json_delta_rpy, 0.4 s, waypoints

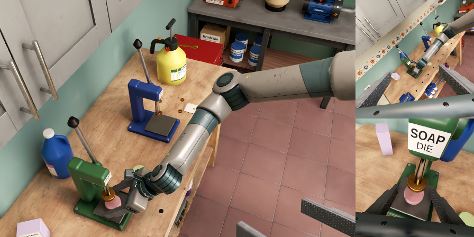R 754 -390 55, 65 -29 -71, -42 -91 0, 86. L 478 2 557, 32 -80 -50, -94 -19 -29, 128. Camera 685 183 1031, -17 -66 -73, -97 26 0

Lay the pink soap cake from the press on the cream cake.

{"right": {"position": {"x": 0.3, "y": -0.5, "z": -0.7}, "grip": 0.36}, "left": {"position": {"x": 0.0, "y": 0.2, "z": 0.0}, "rotation": {"roll": -0.1, "pitch": -0.1, "yaw": 0.0}}}
